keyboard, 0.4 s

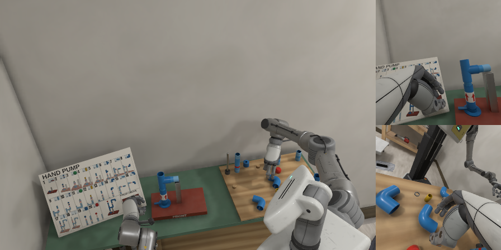R 356 1232 1268, 0 100 0, -45 0 -89, 48, tips 13 18 134, 26 83 135, 7 83 135, -11 43 71. L -266 1160 1021, 24 73 65, 45 51 -74, 12, tips 16 -37 134, 26 -64 135, 6 -65 135, -11 -44 71. Base. Camera 1300, -3 58 81, 100 6 0

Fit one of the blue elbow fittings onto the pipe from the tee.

R> a3 f7 s2 x1
